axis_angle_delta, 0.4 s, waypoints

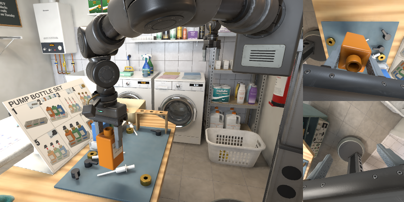R 369 -349 331, 0 0 -100, -42 -91 1, 110. L 377 563 167, 1 -1 -100, 99 14 1, 55. Base. Camera -2 883 453, 54 -78 -32, -82 -57 -1

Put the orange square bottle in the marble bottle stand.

right position: 0.0 0.0 0.0
left position: 2.1 -2.1 7.6; rotation: 0.00 0.02 1.00 15.2; gripper: 4.3
base: 0.0 0.0 0.0
